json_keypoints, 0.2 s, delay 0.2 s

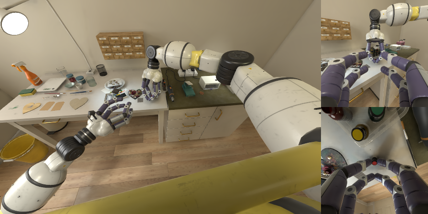R 827 -82 34, -19 17 -97, -67 -74 0, 15, tips 30 -20 234, 29 21 234, -29 11 234, -29 -10 234. L 665 104 133, 68 -73 0, -73 -68 0, 46, tips 29 36 235, 29 -36 235, -29 -35 235, -29 36 235. Camera 149 -17 632, 67 -15 -73, -21 -98 0
{"right": {"points": [850.6, -102.9, 150.1, 838.8, -69.3, 34.1, 815.5, -95.3, 34.2], "thumb": [29.7, -19.8, 233.9], "index": [29.5, 20.7, 233.6], "middle": [-29.5, 10.5, 234.1], "ring": [-29.5, -10.3, 234.2]}, "left": {"points": [583.2, 191.6, 133.1, 641.2, 81.5, 133.0, 689.1, 126.2, 133.0], "thumb": [29.4, 35.6, 234.5], "index": [29.5, -35.6, 234.8], "middle": [-29.5, -35.4, 234.7], "ring": [-29.5, 35.8, 234.8]}}

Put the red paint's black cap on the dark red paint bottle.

{"right": {"points": [851.4, -103.3, 167.0, 834.9, -75.1, 51.1, 821.4, -89.9, 51.1], "thumb": [29.7, 0.4, 225.2], "index": [29.5, -7.5, 221.2], "middle": [-29.5, -17.0, 219.7], "ring": [-29.5, 17.2, 219.8]}, "left": {"points": [583.2, 191.5, 133.1, 641.2, 81.4, 133.0, 689.1, 126.1, 133.0], "thumb": [29.4, 35.4, 234.8], "index": [29.5, -35.6, 234.9], "ring": [-29.5, 35.8, 234.7]}}
